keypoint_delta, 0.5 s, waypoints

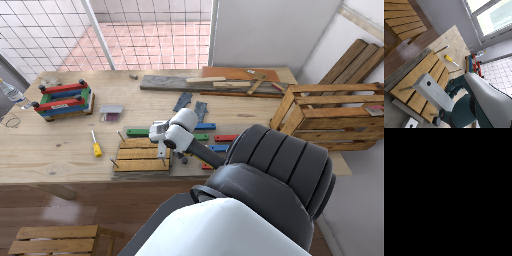R -129 621 390, 0 94 34, -100 0 -2, 26, tips 15 26 124, 25 66 125, 6 66 125, -10 42 56, -22 41 51. Base. Head -51 54. Camera 793, 0 81 59, 100 0 0

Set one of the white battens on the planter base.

R497511500486499500516499501t504537485i497480493m499481492r500500500l500500500 B500500500
